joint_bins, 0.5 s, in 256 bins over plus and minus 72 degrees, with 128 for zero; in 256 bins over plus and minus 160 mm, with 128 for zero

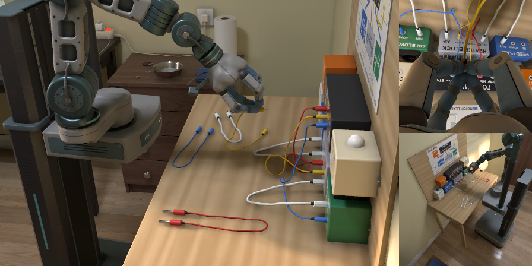R joints 92 -108 -1 124 2 17 -44, 498 -49 1010, 63 15 -76, 36 82 45, 4, tips 0 -14 154, 13 0 154, 0 9 152, -8 0 151. Torso joints 560. Base. Camera 676 -1212 1551, -24 85 -47, 97 25 -5

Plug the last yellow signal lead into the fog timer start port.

111 155 154 102 133 130 132 0 128 131 124 124 128 123 128 124 122 132 128 123 128 128 128 128
